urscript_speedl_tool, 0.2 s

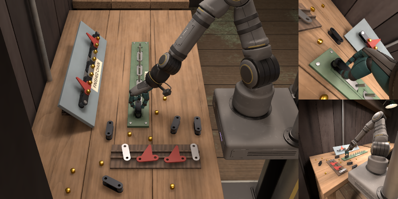R -37 940 1000, -2 100 1, -100 -2 -2, 9, tips 13 25 104, 13 55 105, 5 38 53. Base. Camera 984, 0 67 74, 100 0 0

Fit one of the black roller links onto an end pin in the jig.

speedl(in_tool([0.000, 0.000, 0.000, 0.00, 0.00, 0.00]), a=5)
rq_move(255)
set_thumb([-0.002, -0.018, 0.006])
set_index([-0.002, 0.015, 0.005])
set_middle([0.000, 0.000, 0.000])
set_base([0.000, 0.000, 0.00])
